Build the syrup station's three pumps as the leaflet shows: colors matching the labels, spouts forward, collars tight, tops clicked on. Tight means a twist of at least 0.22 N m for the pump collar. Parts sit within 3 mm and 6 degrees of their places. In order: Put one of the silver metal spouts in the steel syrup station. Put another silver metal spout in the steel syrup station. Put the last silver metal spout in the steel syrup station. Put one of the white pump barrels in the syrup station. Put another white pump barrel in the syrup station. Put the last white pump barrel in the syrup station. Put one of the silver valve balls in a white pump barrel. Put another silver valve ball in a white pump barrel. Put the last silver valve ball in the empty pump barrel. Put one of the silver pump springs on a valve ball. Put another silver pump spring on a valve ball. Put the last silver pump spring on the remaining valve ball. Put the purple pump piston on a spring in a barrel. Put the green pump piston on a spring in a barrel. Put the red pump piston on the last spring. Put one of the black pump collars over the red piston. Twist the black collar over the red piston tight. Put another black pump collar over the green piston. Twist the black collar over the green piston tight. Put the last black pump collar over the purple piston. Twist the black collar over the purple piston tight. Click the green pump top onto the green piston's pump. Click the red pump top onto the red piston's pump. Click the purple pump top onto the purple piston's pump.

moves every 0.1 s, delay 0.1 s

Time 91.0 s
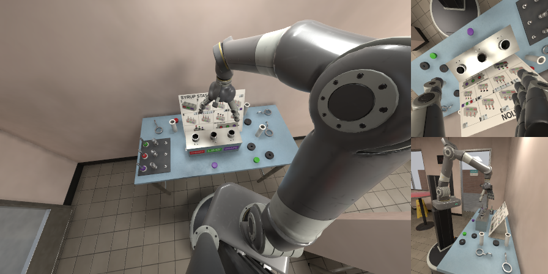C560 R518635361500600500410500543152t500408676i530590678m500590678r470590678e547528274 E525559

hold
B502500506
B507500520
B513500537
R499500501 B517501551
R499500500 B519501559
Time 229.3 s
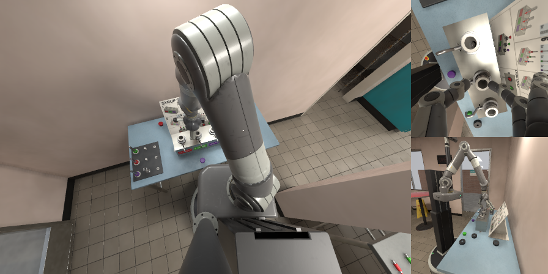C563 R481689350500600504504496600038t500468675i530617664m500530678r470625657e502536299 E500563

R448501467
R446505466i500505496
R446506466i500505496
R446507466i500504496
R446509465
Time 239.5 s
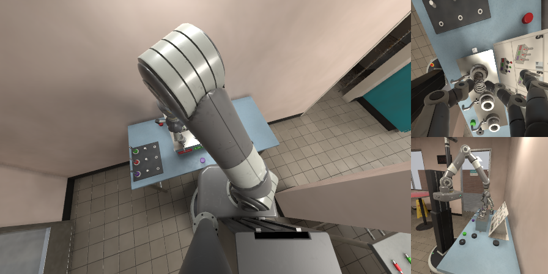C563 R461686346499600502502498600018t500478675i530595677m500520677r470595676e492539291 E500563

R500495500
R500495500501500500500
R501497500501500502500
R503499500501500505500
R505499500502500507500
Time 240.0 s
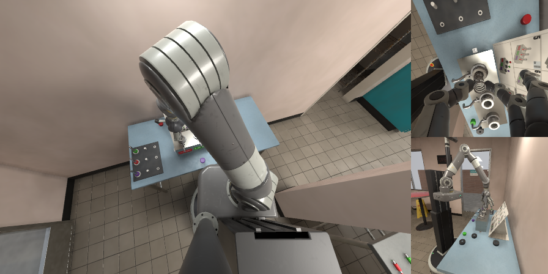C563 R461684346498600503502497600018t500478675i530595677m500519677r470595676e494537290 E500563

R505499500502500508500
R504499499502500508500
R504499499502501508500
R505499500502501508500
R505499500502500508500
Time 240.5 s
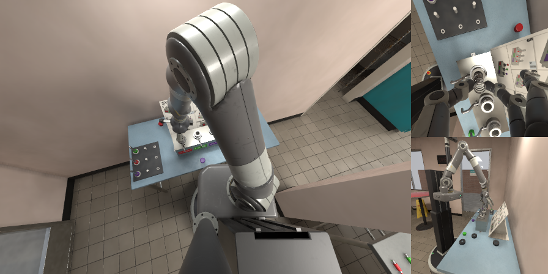C563 R463683345484598507504494600018t500478675i530595677m500519677r470595676e503533293 E500563

R504499500502500507500
R504499500502501505500
R502499500501500503500
hold
hold
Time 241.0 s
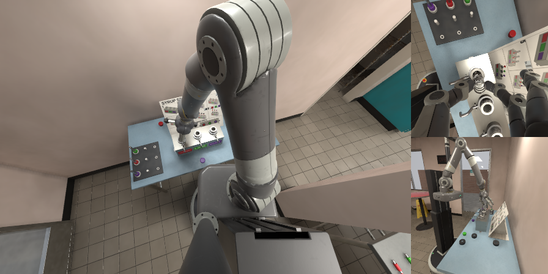C563 R465683346473596511505490599018t500478675i530595677m500519677r470595676e512532297 E500563

R500501499500500501500
R501503499499500504500
R502505500497500507500e515504518
R501504502498500506500
R500503501
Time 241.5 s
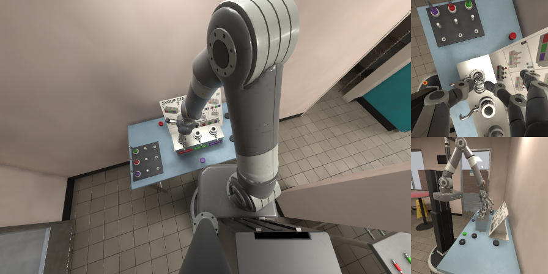C563 R465684345468594509505493600018t500478675i530595677m500519677r470595676e516532301 E500563

R501502500
R502501500
R501501500499500498500
R498501500499500494500
R494501499500500492500e474501486
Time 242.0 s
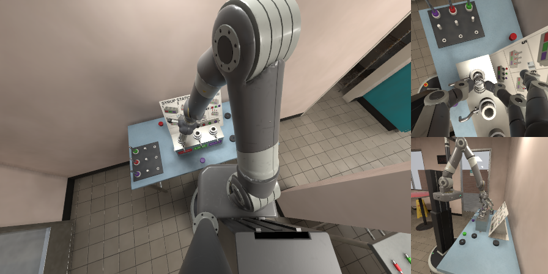C563 R465685346467594508505494600018t500478675i530595677m500519677r470595676e516533303 E500563

R494501499500500490500e473502485
R495501500500500490500e471504484
R494501500500500490500e471505484
R493502500500500489500e471507484
R494502501501500490500e473508486
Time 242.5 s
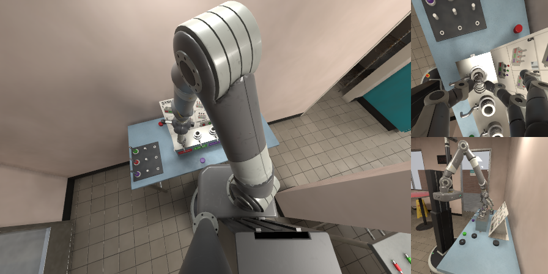C563 R463686345483598507504494600018t500478675i530595677m500519677r470595676e502535295 E500563

R497503501501500494500e482506492
R499505500
R500507500
R500500500
R499498500
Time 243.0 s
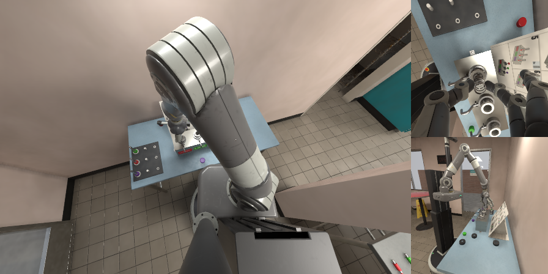C563 R461687346492599507503493600018t500478675i530595677m500520677r470595676e494537292 E500563

hold
hold
hold
hold
hold
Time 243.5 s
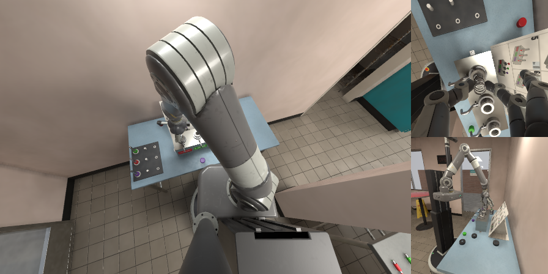C563 R462687346493599507503493600018t500478675i530595677m500520677r470595676e495537292 E500563

R500500499
R500501499
R500503500
R500504500
R500506500
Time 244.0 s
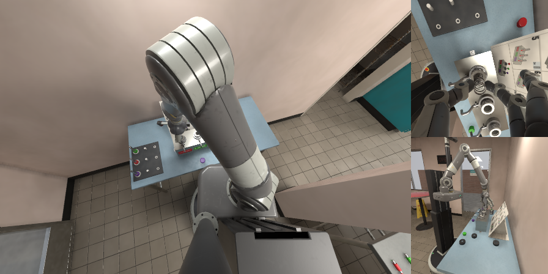C563 R461687346493599508503493600018t500478675i530595677m500520677r470595676e495537292 E500563

R500508499
R499499500
hold
hold
hold
